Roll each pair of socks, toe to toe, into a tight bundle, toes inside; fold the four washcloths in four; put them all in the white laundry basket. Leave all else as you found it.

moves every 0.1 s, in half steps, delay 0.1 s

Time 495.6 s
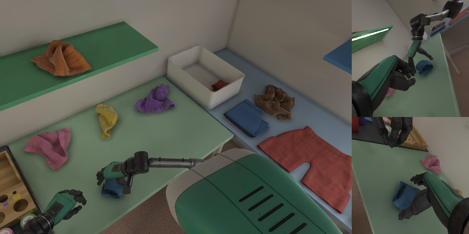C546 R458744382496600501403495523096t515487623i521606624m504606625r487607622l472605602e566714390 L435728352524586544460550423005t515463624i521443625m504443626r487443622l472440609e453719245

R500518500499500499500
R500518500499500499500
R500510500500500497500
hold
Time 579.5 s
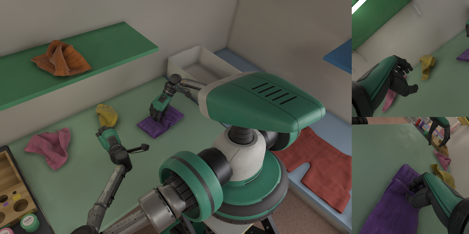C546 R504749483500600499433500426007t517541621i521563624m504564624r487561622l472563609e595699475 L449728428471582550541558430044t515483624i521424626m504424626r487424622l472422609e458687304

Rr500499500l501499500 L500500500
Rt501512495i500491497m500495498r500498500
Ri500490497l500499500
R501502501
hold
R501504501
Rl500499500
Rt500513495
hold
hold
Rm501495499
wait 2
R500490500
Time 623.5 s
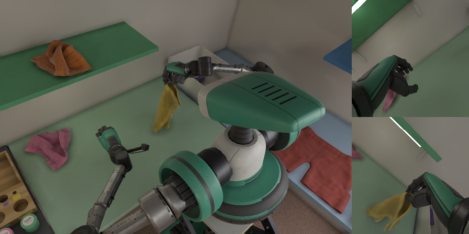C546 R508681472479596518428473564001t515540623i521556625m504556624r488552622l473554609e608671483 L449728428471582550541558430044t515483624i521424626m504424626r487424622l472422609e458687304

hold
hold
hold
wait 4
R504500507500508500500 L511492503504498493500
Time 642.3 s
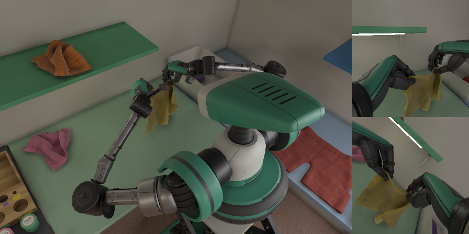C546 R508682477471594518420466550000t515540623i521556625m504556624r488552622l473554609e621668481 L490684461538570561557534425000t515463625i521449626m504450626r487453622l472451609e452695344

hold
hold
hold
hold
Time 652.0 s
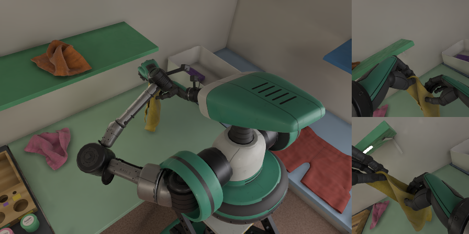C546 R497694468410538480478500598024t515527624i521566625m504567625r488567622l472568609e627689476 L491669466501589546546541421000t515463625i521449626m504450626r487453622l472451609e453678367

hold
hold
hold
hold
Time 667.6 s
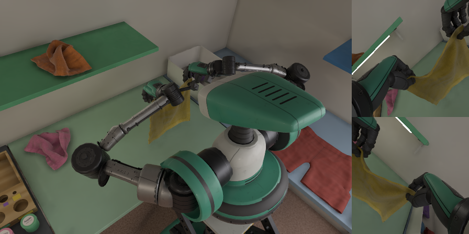C546 R531682477478596517424472559001t517542622i521558625m504557625r488554622l472556609e642663473 L495683447486596524545527415000t515462625i521450626m504451626r487453622l472451609e451673363

hold
hold
hold
hold
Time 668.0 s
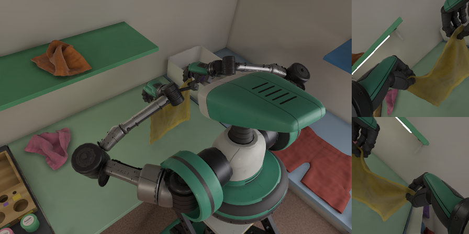C546 R531682477478596517424472559001t517542622i521558625m504557625r488554622l472556609e642663473 L495683447486596524545527415000t515462625i521450626m504451626r487453622l472451609e451673363

hold
hold
hold
hold
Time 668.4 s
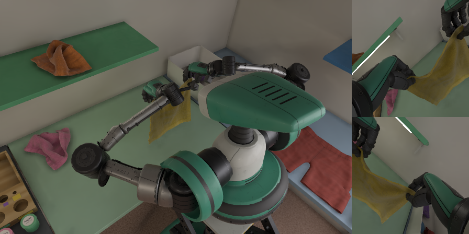C546 R531682477478596517424472559001t517542622i521558625m504557625r488554622l472556609e642663473 L495683447486596524545527415000t515462625i521450626m504451626r487453622l472451609e451673363

hold
hold
hold
hold
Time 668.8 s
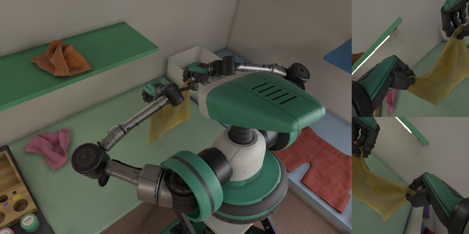C546 R531682477478596517424472559001t517542622i521558625m504557625r488554622l472556609e642663473 L495683447486596524545527415000t515462625i521450626m504451626r487453622l472451609e451673363

hold
hold
hold
hold
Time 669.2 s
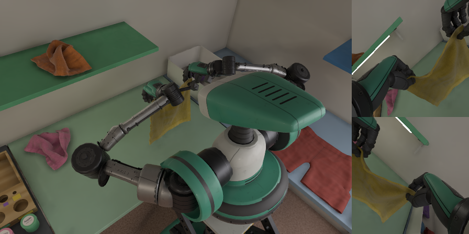C546 R531682477478596517424472559001t517542622i521558625m504557625r488554622l472556609e642663473 L495683447486596524545527415000t515462625i521450626m504451626r487453622l472451609e451673363

hold
hold
hold
hold
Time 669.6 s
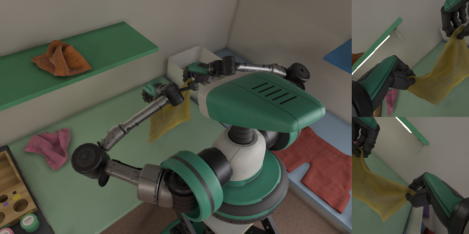C546 R531682477478596517424472559001t517542622i521558625m504557625r488554622l472556609e642663473 L495683447486596524545527415000t515462625i521450626m504451626r487453622l472451609e451673363

hold
hold
hold
hold
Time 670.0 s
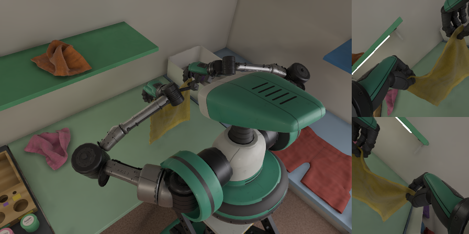C546 R531682477478596517424472559001t517542622i521558625m504557625r488554622l472556609e642663473 L495683447486596524545527415000t515462625i521450626m504451626r487453622l472451609e451673363

hold
hold
hold
hold
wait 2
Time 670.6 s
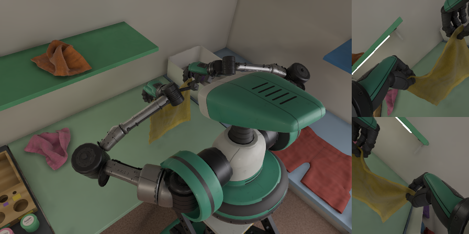C546 R531682477478596517424472559001t517542622i521558625m504557625r488554622l472556609e642663473 L495683447486596524545527415000t515462625i521450626m504451626r487453622l472451609e451673363

hold
hold
R500502503497500500500 L497500497503502492500
R501504504 L494500497508504482500
R501506504496500501500 L493502498509504481500
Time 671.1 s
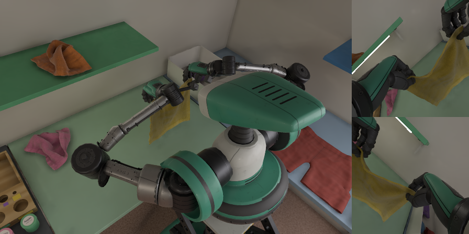C546 R531683477478596516424473559001t517542622i521558625m504557625r488554622l472556609e642663473 L495683447489596525545527415000t515462625i521450626m504451626r487453622l472451609e450674362

R500506503 L492502500509504481500
R501506504496502501500 L492502500509504481500
R501504504496502501500 L493502498508504479500
R501504504496500501500 L493502498508504479500e493512460
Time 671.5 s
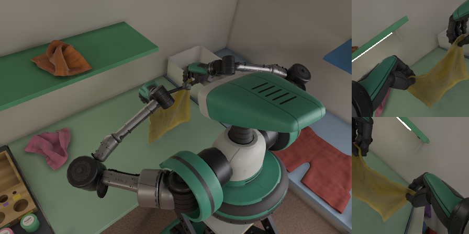C546 R531684478478596514424474560001t517542622i521558625m504557625r488554622l472556609e643663472 L493683447503595532547526416000t515462625i521450626m504451626r487453622l472451609e449678354

R501506504496500501500 L493500498509504481500
R500506506496502501500 L493502498509504481500
R500504506496502501500 L493502498509504481500
R501504504496500501500 L492502500509502481500
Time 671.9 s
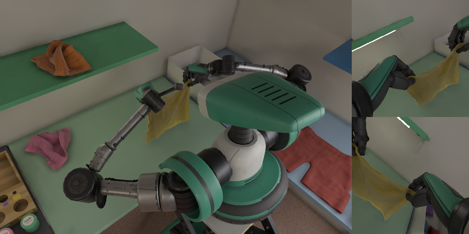C546 R531685479477597511425475561001t517542622i521558625m504557625r488554622l472556609e643664472 L493683447518591537548525416000t515462625i521450626m504451626r487453622l472451609e448681346

R501504504497500503500 L493502498509502481500
L494502500505502487500
L499500499502502496500
R501500499 L500498500
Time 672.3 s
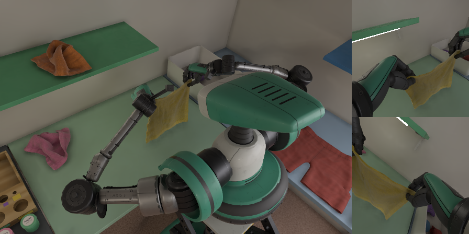C546 R531686480476597509425476562001t517542622i521558625m504557625r488554622l472556609e644664471 L492684447530586542549524416000t515462625i521449626m504451626r487453622l472451609e448684339

hold
R500500500
hold
hold
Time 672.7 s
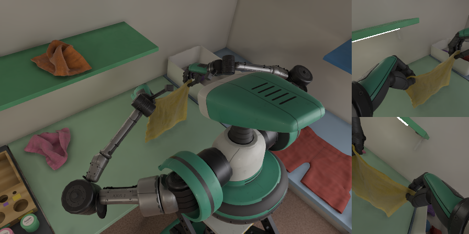C546 R531686480476597509425476562001t517542622i521558625m504557625r488554622l472556609e644664471 L492684447530586542549524416000t515462625i521449626m504451626r487453622l472451609e448684339

hold
hold
hold
hold
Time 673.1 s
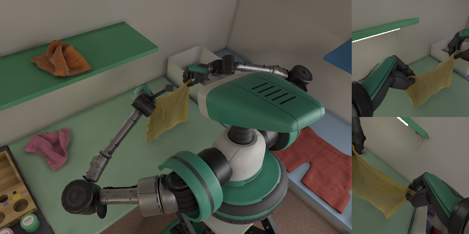C546 R531686480476597509425476562001t517542622i521558625m504557625r488554622l472556609e644664471 L491684447530586542549524416000t515462625i521449626m504451626r487453622l472451609e448684339

hold
hold
hold
hold
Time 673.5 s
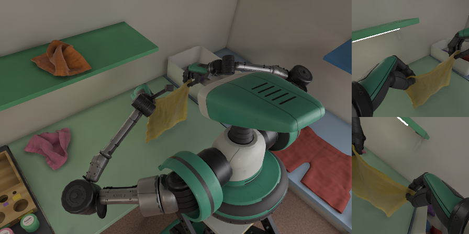C546 R531686480476597509425476562001t517542622i521558625m504557625r488554622l472556609e644664471 L492684447530586542549524416000t515462625i521449626m504451626r487453622l472451609e448684339

hold
hold
hold
hold
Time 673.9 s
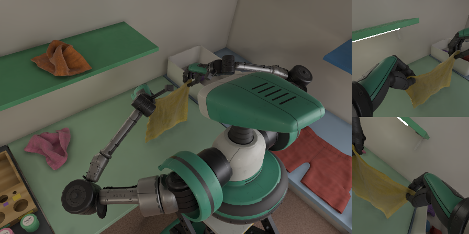C546 R531686480476597509425476562001t517542622i521558625m504557625r488554622l472556609e644664471 L492684447530586542549524416000t515462625i521449626m504451626r487453622l472451609e448684339

R494508508499500499500 L493508510
R487518518 L485518516499500499500
R482522525499500499500 L482524522
R482520525499500499500e481498509 L479524522
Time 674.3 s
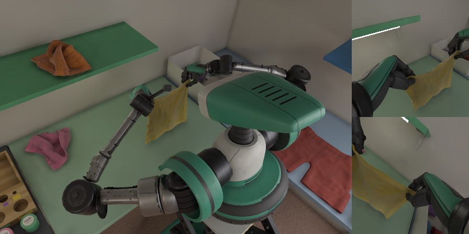C546 R529689483476597508425477562001t517542622i521558625m504557625r488554622l472556609e643665472 L490686449531586541549523416000t515462625i521449626m504451626r487453622l472451609e448685339

R482520522499500499500 L481520521499500499500
R484520521499500499500 L482520519
R484522521499500499500 L482522522497498500500
R482524525499500499500 L481522523
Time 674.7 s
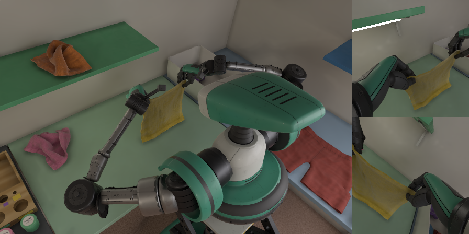C546 R525694487478597507425479562001t517542622i521558625m504557625r488554622l472556609e639665474 L485691453531586540549522416000t515462625i521450626m504451626r487453622l472451609e449687340

R481524526 L481524523
R479526525 L481528523
R479528525 L479528525
R479528525 L476528525
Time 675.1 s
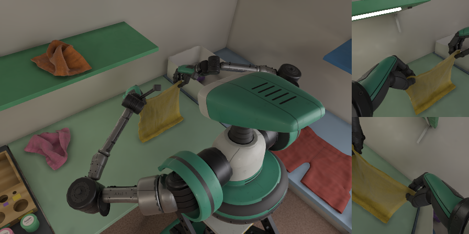C546 R521699493479598506425480562001t517542622i521558625m504557625r488554622l472556609e635667476 L481697459531586540549521416000t515462625i521450626m504451626r487453622l472451609e450689343

R479528528 L478528526
R479528528 L478530526e504504510
R479530525 L478530526
R479530525 L479528525
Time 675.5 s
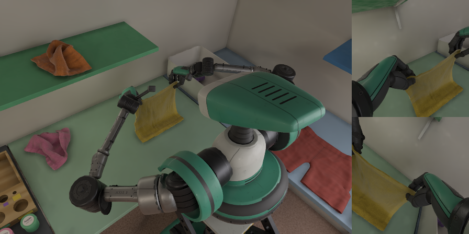C546 R516706498479598506424480562000t517542622i521558625m504557625r488554622l472556609e631669478 L476703464531586540549521416000t515462625i521450626m504451626r487453622l472451609e451691345

R479530525 L481528523
R481528523501502501500 L481528523503500500500
R481528523503502503500 L481530523504500502500
R482530522 L481530523
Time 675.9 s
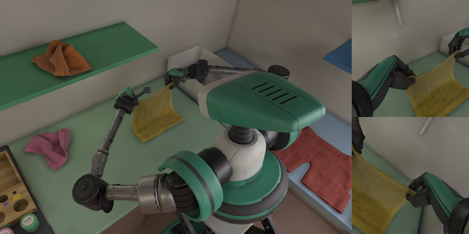C546 R512712504478597507425479563000t517542622i521558625m504557625r488554622l472556609e627671479 L471710470531586540549522416000t515462625i521449626m504451626r487453622l472451609e452693348

R482528522503500503500 L482530522
R482528522 L482528522501500501500
R481530523501500501500e480506505 L482528522504500502500
R482528522501500501500e480504505 L481526521
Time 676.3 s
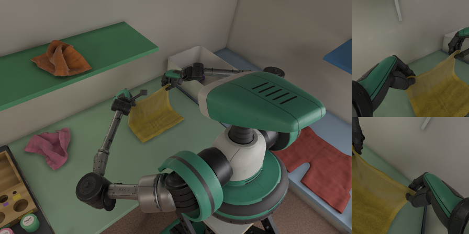C546 R507719509477597508425477562000t517542622i521558625m504557625r488554622l472556609e623674480 L467716475530586541549523416000t515462625i521449626m504451626r487453622l472451609e453695350

R490514512 L488518514
R498504504501500501500
hold
hold
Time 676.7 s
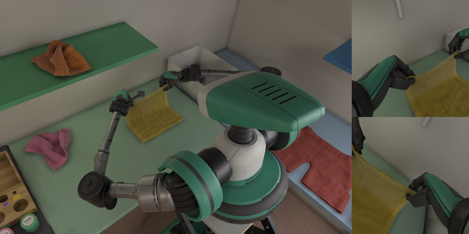C546 R505722511476597508425476562000t517542622i521558625m504557625r488554622l472556609e620675481 L465719477530585542549524416000t515462625i521449626m504451626r487453622l472451609e454697352

hold
hold
hold
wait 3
R507502490507500507500 L508502488508500506500
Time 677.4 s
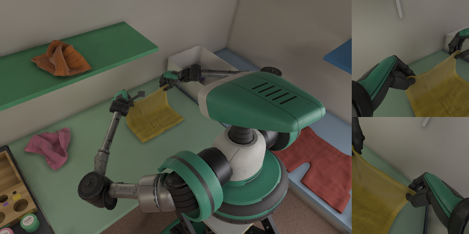C546 R506722511476597508425476562000t517542622i521558625m504557625r488554622l472556609e620675481 L465719477530586542549524416000t515462625i521449626m504451626r487453622l472451609e454697352

R518504481514500515500 L516504477517500512500
R524508475515500519500 L522506471519500515500
R522508474515500519500 L524506473518500513500
R522512474514500517500 L524512473517500512500
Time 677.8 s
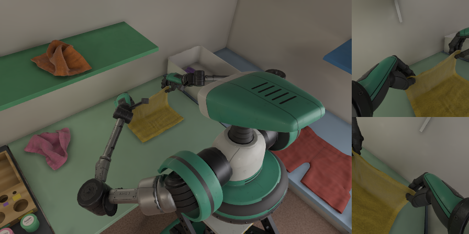C546 R508722508468593516428465560000t517542622i521558625m504557625r488554622l472556609e626677479 L468720473524583550547535419000t515462625i521449626m504451626r487453622l472451609e455700346

R521516475514500515500 L522518471517500512500
R522520474512500513500r500499500 L522520471515500510500
R522518474511500515500 L524520470515502510500
R522520474511502515500 L524520470515502510500
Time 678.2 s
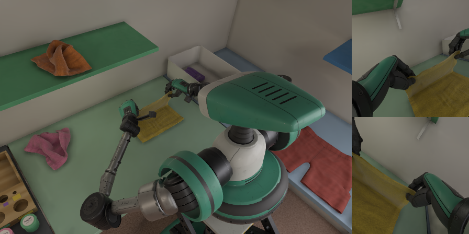C546 R512726503457587524433451556000t517543622i521558625m504557625r488553622l472556609e634681475 L473723468516579559543549424000t515462625i521449626m504451626r487453622l472451609e458707337

R521520475512500513500m500497499 L522522471515500510500e527532461
R518522478511500512500 L521524475514500509500
R516522479508500509500 L518524478510500507500
R516522482507500507500l500499500 L516526479507500504500
